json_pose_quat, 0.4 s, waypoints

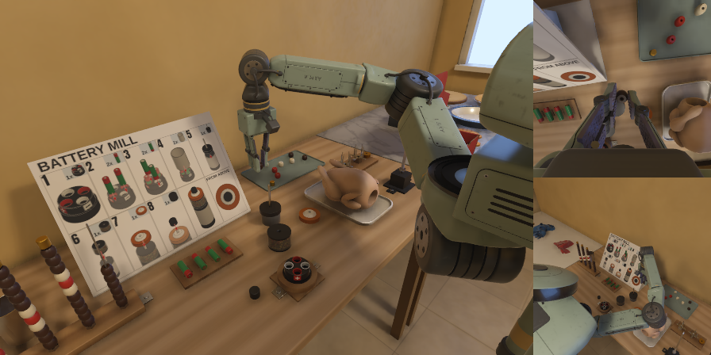R 720 -18 144, 5 -1 -100, -15 -99 0, 18. Base. Camera 153 421 510, 67 -55 -50, -65 -75 -5
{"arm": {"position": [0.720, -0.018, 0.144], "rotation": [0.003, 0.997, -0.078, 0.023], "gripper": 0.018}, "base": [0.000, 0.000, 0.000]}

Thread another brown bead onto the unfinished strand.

{"arm": {"position": [0.701, 0.079, 0.174], "rotation": [-0.001, 0.997, -0.075, 0.024], "gripper": 0.015}}
